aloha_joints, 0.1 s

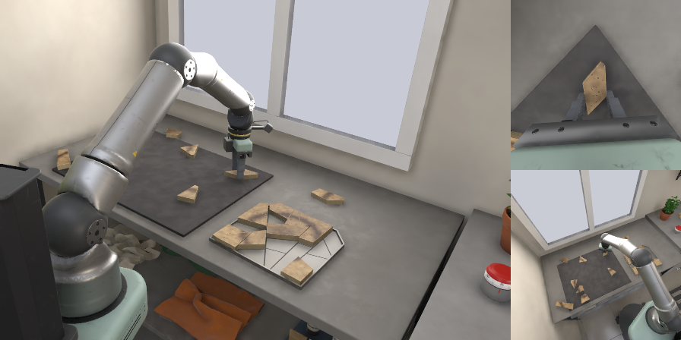R joints 12 49 -2 75 2 56 43, 654 -150 29, 0 0 -100, -85 -53 0, 39. Torso joints 531. Base. Camera -553 -440 685, 87 17 -46, 22 -97 6
[0.215, 0.856, -0.041, 1.310, 0.036, 0.974, 0.746, 0.35, 0.531, 0.000, 0.000, 0.000]

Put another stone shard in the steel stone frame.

[0.215, 0.853, -0.042, 1.309, 0.036, 0.978, 0.746, 0.00, 0.531, 0.000, 0.000, 0.000]
